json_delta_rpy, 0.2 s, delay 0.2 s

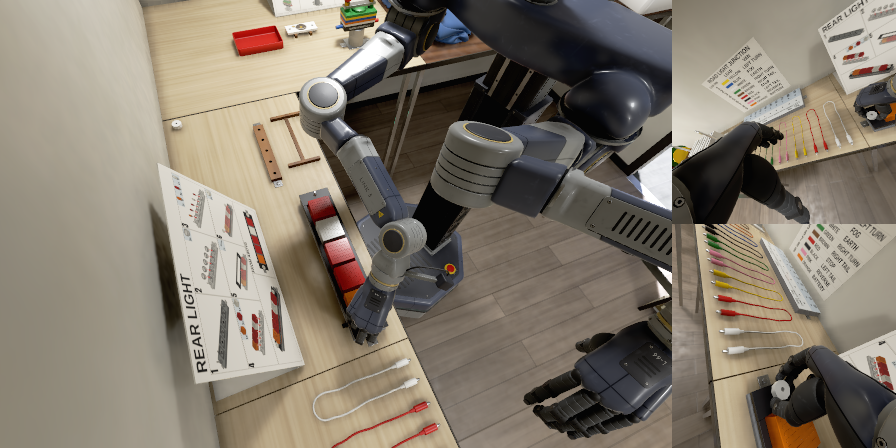R 506 205 49, 0 -1 -100, 90 45 0, 23, tips 16 28 124, 24 65 126, 6 67 125, -10 40 66, -21 39 59. L 401 439 298, 0 0 -100, -100 0 0, 96, tips 15 12 123, 21 -106 124, 4 -106 125, -13 -107 122, -28 -104 102. Base. Camera 693 272 792, -33 -36 -87, -79 61 4

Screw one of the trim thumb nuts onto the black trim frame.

{"right": {"position": {"x": -0.2, "y": -0.3, "z": -0.2}, "rotation": {"roll": 0.1, "pitch": -0.4, "yaw": -8.7}, "grip": 0.05, "thumb": {"thumb_x": -0.1, "thumb_y": -2.2, "thumb_z": 2.5}, "middle": {"middle_x": 0.0, "middle_y": 1.7, "middle_z": 1.2}, "ring": {"ring_x": 0.1, "ring_y": 0.1, "ring_z": -2.8}, "little": {"little_x": 0.0, "little_y": 1.0, "little_z": -2.2}}}
